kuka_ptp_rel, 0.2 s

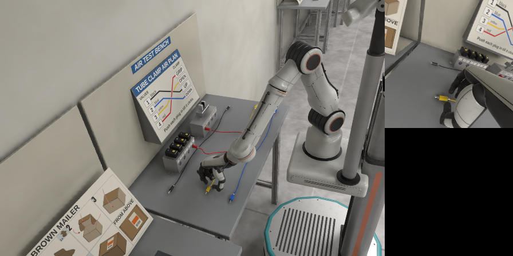R joints -47 18 128 -87 37 131, 495 323 16, 10 19 -98, 93 -37 2, 13, tips 24 42 155, 24 92 157, 9 61 105, -14 57 94, -30 55 85. Torso joints 525. Base. Camera 26 1228 1122, 39 -70 -60, -91 -40 -13

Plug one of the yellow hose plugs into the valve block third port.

PTP_REL {A1 0.20, A2 1.61, A3 -0.66, A4 -1.54, A5 -0.36, A6 1.82}
GRIP(12.7)
